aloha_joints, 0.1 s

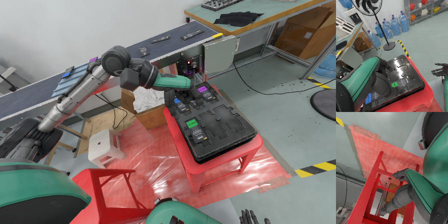R joints -23 16 -10 96 -25 19 -153, 315 -164 330, 92 38 10, 5 14 -99, 96, tips 15 -12 123, 21 106 124, 4 106 125, -13 107 122, -28 104 102. L joints 59 69 -23 132 93 -67 9, 480 134 705, -19 -24 -95, -69 72 -4, 34, tips 15 -13 124, 15 -81 125, 6 -44 74, -10 -39 65, -21 -39 60. Torso joints 8. Base. Head 28 26. Camera 296 40 981, 46 42 -78, 41 -88 -24
[1.030, 1.197, -0.394, 2.306, 1.623, -1.172, 0.158, 0.36, 0.015, -0.013, 0.124, 0.015, -0.081, 0.125, 0.006, -0.044, 0.074, -0.010, -0.039, 0.065, -0.021, -0.039, 0.060, -0.406, 0.271, -0.173, 1.682, -0.433, 0.332, -2.664, 1.00, 0.015, -0.012, 0.123, 0.021, 0.106, 0.124, 0.004, 0.106, 0.125, -0.013, 0.107, 0.122, -0.028, 0.104, 0.102, 0.008, 0.000, 0.000, 0.000, 0.489, 0.452]

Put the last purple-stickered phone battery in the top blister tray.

[1.118, 1.297, -0.279, 2.310, 1.774, -1.261, 0.132, 0.36, 0.015, -0.013, 0.124, 0.015, -0.081, 0.125, 0.006, -0.044, 0.074, -0.010, -0.041, 0.066, -0.021, -0.039, 0.060, -0.406, 0.272, -0.173, 1.682, -0.433, 0.331, -2.664, 1.00, 0.015, -0.012, 0.123, 0.021, 0.106, 0.124, 0.004, 0.106, 0.125, -0.013, 0.107, 0.122, -0.028, 0.104, 0.102, 0.008, 0.000, 0.000, 0.000, 0.489, 0.452]
